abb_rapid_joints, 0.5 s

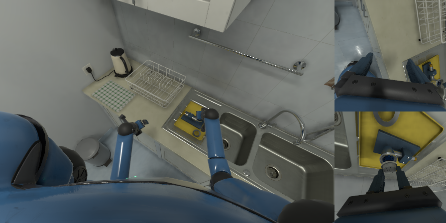R joints -10 10 88 0 -66 -1, 606 -123 972, 52 10 -85, -18 98 0, 34. L joints 10 -18 118 5 -71 -146, 435 257 983, 51 0 -86, 60 -72 35, 94. Torso joints 845. Base. Camera 98 13 1757, 53 10 -84, 19 -98 0
T_ROB_R: MoveAbsJ [-9.8,9.6,87.8,0.3,-65.6,-0.5], vmax, fine, tool0;
T_ROB_R: g_MoveTo 34.2;
T_ROB_L: MoveAbsJ [9.5,-17.6,118.4,5.0,-70.7,-146.2], vmax, fine, tool0;
T_ROB_L: g_MoveTo 94.0;
Set_torso [845.0];
Set_base [0.0,0.0,0.0];

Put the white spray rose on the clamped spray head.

T_ROB_R: MoveAbsJ [-9.8,9.7,84.6,0.4,-62.4,-0.5], vmax, fine, tool0;
T_ROB_R: g_MoveTo 30.3;
Set_base [-0.1,-0.1,0.0];
